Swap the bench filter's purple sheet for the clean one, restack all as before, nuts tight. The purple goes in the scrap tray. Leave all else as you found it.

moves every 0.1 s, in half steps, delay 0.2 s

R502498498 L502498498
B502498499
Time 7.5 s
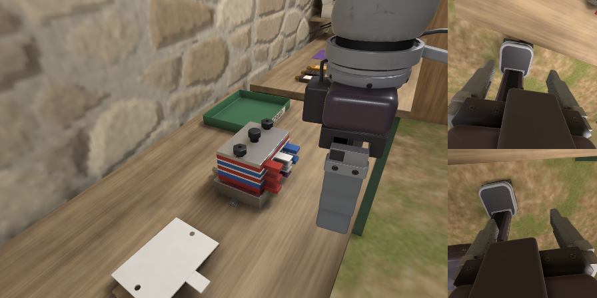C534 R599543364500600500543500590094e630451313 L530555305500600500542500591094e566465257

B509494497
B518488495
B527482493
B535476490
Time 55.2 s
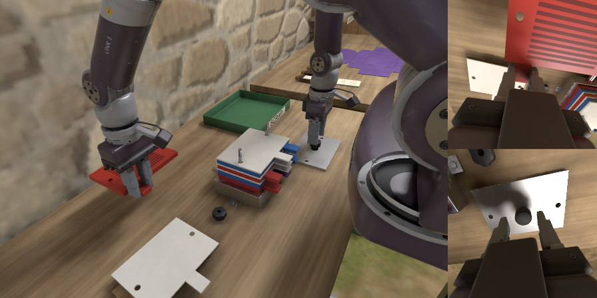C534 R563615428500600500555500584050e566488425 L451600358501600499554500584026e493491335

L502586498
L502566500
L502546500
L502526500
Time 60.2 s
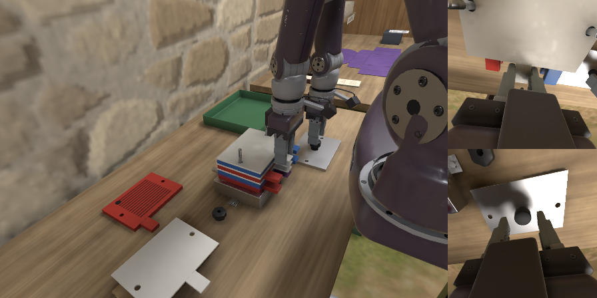C534 R564615428500600500555500584050e565488425 L532602387500600500555500584025e538483358

L502466498500500500495
L502442498
L500422496
L485422493500500500500
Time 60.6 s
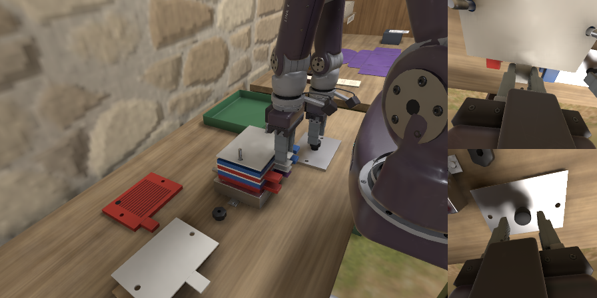C534 R564615428500600500555500584050e565488425 L532599387500600500555500584025e539480356

L457440488
L428464481
L407486477
L399496473
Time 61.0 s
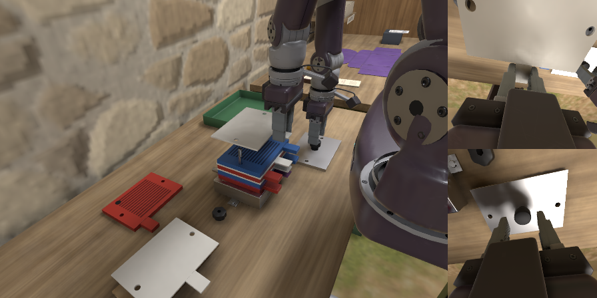C534 R564615428500600500555500584050e565488425 L528585386500600500555499584025e538471348

L397500471
L397500471
L397500471
L395500472
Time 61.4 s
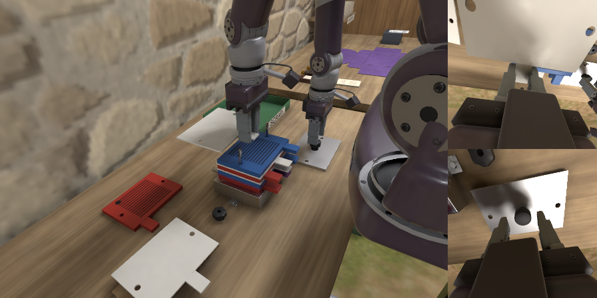C534 R563615428500600500555500584050e566488425 L507583381501600500555499584025e527471344

L395500472
L395504472
L397510473
L403526473
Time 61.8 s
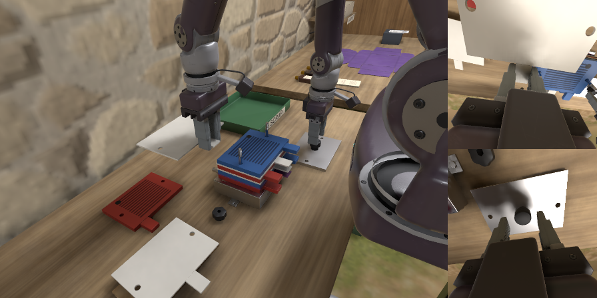C534 R564615428500600500555500584050e566488425 L485583376501600500555499584025e516474342

L411546476
L430568480
L453588486
L473600490
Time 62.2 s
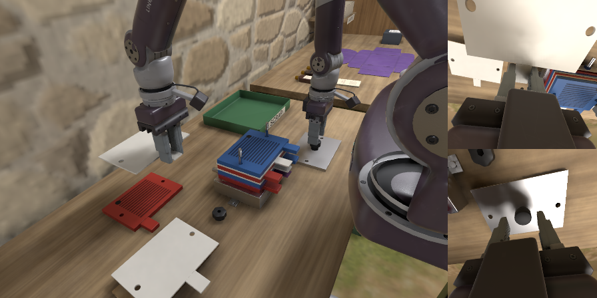C534 R564615428500600500555500584050e566488425 L465588371501600500555500584025e503483341

L489604495
L500598498
L504586498
L502566498
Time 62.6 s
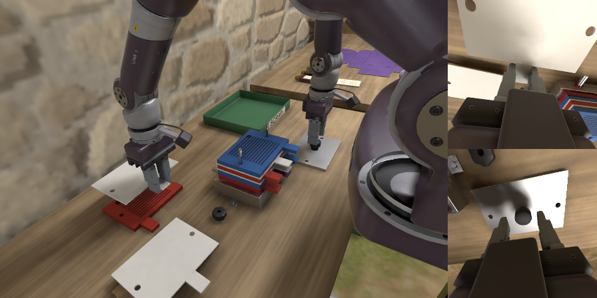C534 R563615428500600500555500584050e566488425 L458608370501600499555500584025e494499343

L502546498
L502528498
hold
hold
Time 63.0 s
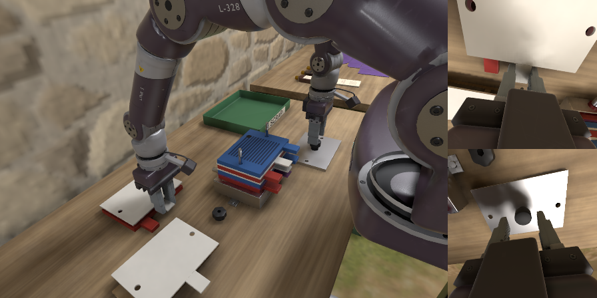C534 R563615428500600500555500584050e566488425 L458623370500600500555500584025e492510345

hold
hold
L502498500500500500516
hold
hold
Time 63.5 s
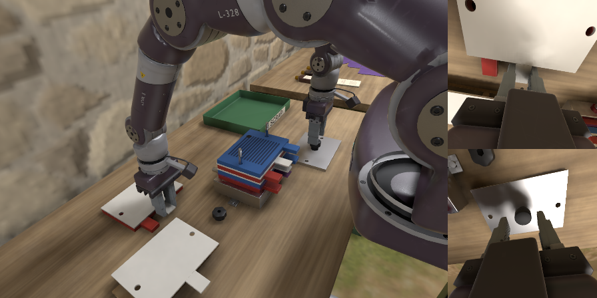C534 R564615428500600500555500584050e566488425 L458624370500600500555500584025e491511345

hold
L502490498
L502476498
L500452498
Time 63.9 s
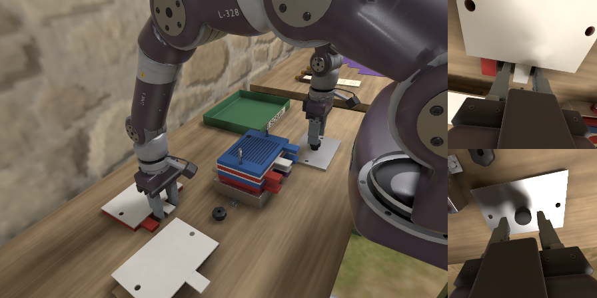C534 R564615428500600500555500584050e566488425 L458624370500600500555500584041e491511345

L500424500
L500404500
L502394500
L508392501
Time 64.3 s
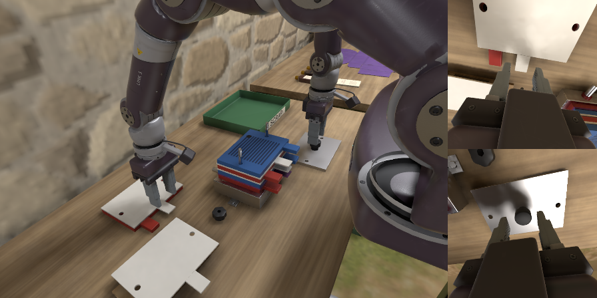C534 R563615428500600500555500584050e566488425 L458612370500600500555500584041e493503344

L521394506
L546414516
L575444527
L596472533
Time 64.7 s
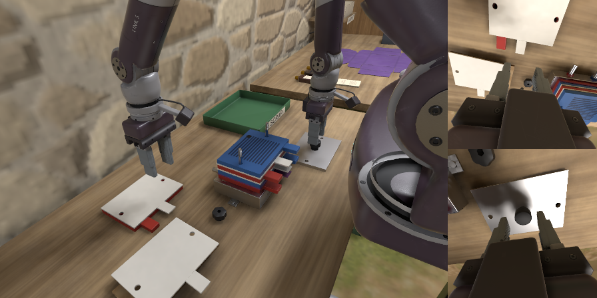C534 R563615428500600500555500584050e566488425 L461590371499600500555500584041e500487341

L606490536
L606498536
L606500536
L608498536
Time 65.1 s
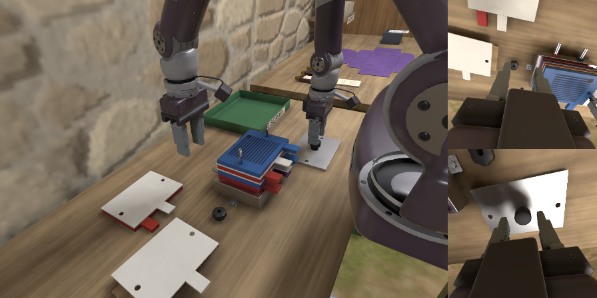C534 R564615428500600500555500584050e565488425 L480585378499600500555501584041e511478343

L608500536
L606500536
L608500536
L608498536
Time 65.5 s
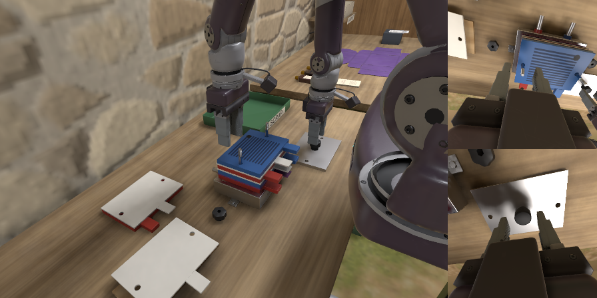C534 R564615428500600500555500584050e565488425 L502585385499600500555501584041e523475347

L608500536
L606502536
L606504536
L585522528
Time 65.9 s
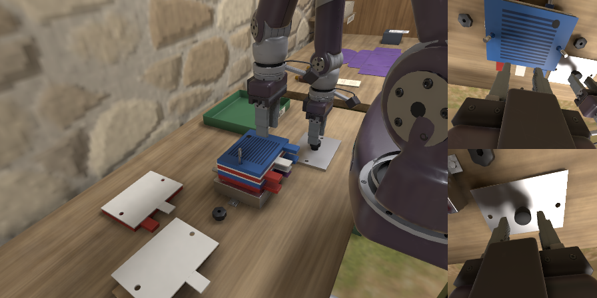C534 R564615428500600500555500584050e565488425 L524585393499600500555501584041e535474352

L547554514
L518570502
L504562498
L502548498
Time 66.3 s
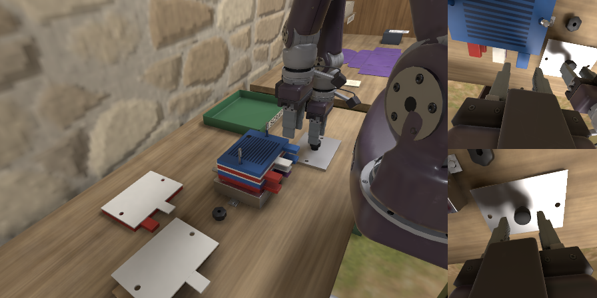C534 R564615428500600500555500584050e565488425 L539593398500600499555501584041e544478357

L502538498
L502526498
L502512496
hold
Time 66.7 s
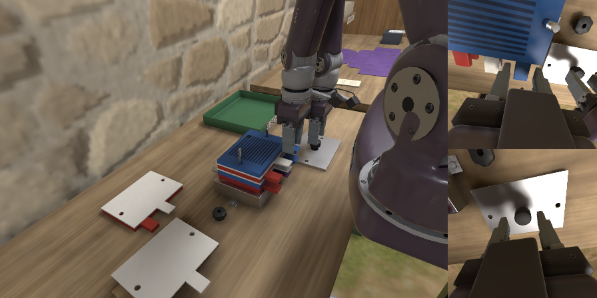C534 R564615428500600500555500584050e565488425 L539603399500600500555500584041e544486363

hold
L500498498
L500498498502498500460
hold
L500498498500500500500
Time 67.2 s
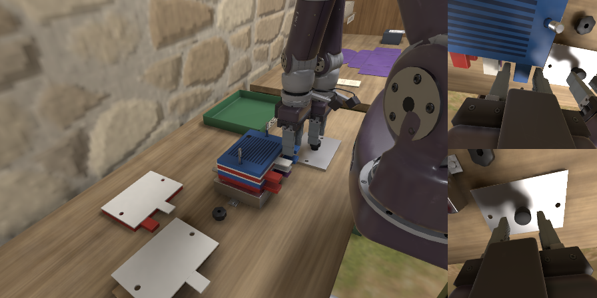C534 R564615428500600500555500584050e565488425 L539603399500600500555500584041e543487363

hold
L502484498
L502458498
L500428498
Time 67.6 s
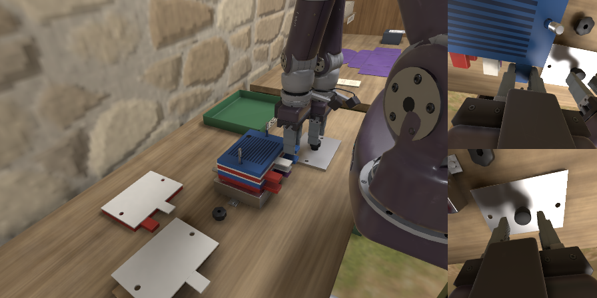C534 R564615428500600500555500584050e565488425 L539603399501600500554499584026e543487363

L500406498
L483408494
L451432487
L418460478
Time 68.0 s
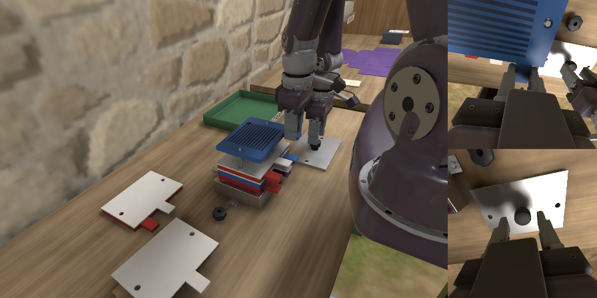C534 R564615428500600500555500584050e565488425 L539590399501600501554499584026e544478357

L397484473
L387494470
L387498470
L387498470
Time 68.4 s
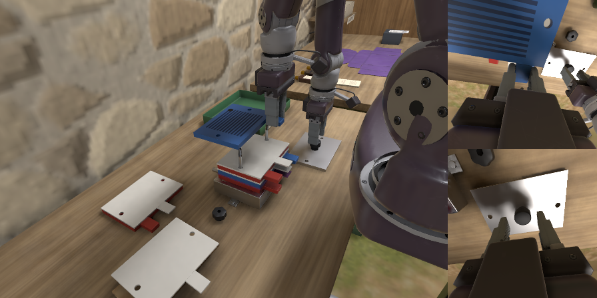C534 R564615428500600500555500584050e565488425 L524581395502600500554499584026e536472351

L387498468
L385498469
L385500469
L387512470
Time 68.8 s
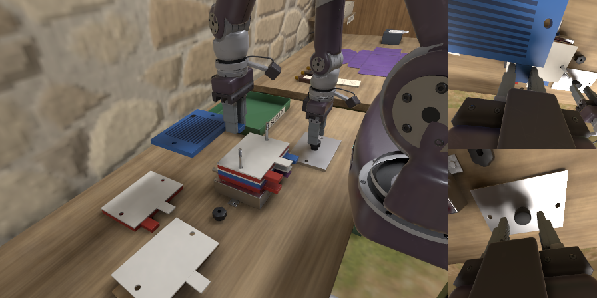C534 R564615428500600500555500584050e566488425 L500581390502600500554499584026e524474348

L391528472
L405552475
L428578481
L455600486
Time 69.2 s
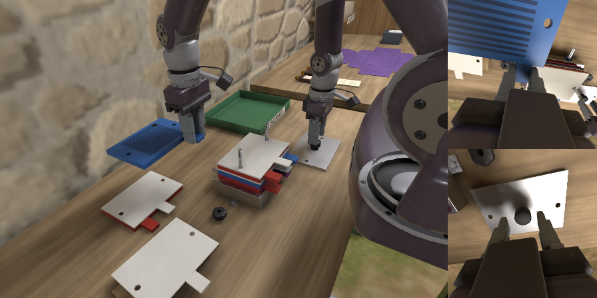C534 R564615428500600500555500584050e566488425 L476584384502600500554499584026e510481346

L479610492
L493606495
L500592496
L500572498
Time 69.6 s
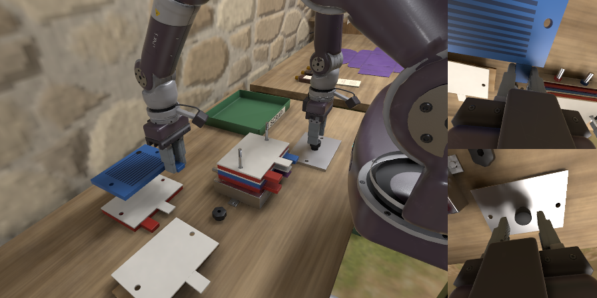C534 R563615428500600500555500584050e566488425 L465604382502600500554499584026e500497349

L500548500
L502526498
L502510498
hold
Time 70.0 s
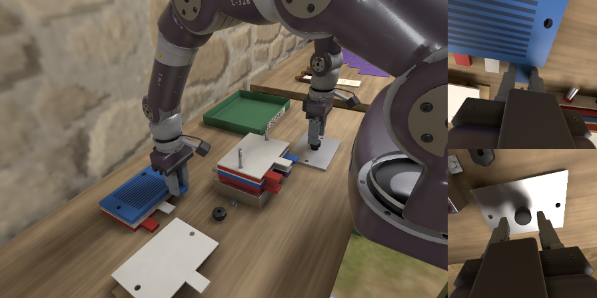C534 R563615428500600500555500584050e566488425 L465620381501600500554500584026e497509352

hold
hold
L502498498500502500516
hold
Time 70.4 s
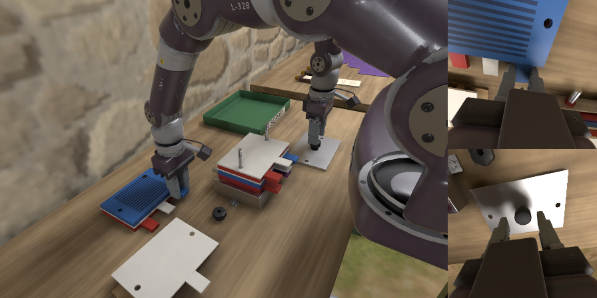C534 R564615428500600500555500584050e566488425 L465621381500600500554500584026e497510352

hold
hold
L500490500
L500476500
L500450498
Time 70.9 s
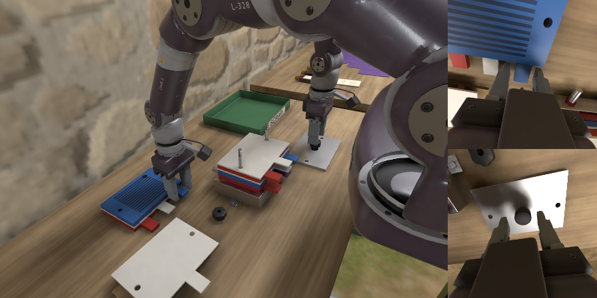C534 R564615428500600500555500584050e566488425 L465621381500600500555500584042e497510352

L502422498
L502400498
L502390498
L516392501
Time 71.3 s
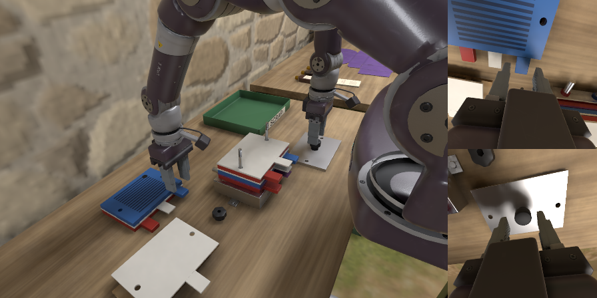C534 R563615428500600500555500584050e566488425 L465612382500600500555500584042e499502350

L543402504
L573428505
L599462507
L613486507
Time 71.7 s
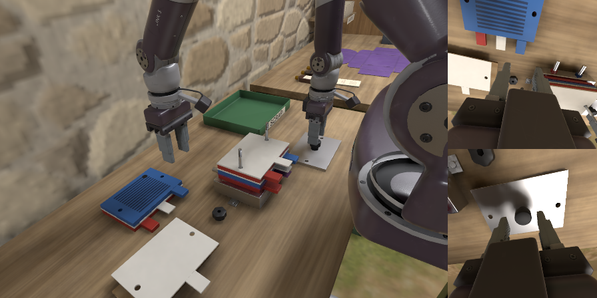C534 R563615428500600500555500584050e566488425 L469590382500600501555500584042e506486346

L617496509
L615498509
L617500509
L617498507500498498500
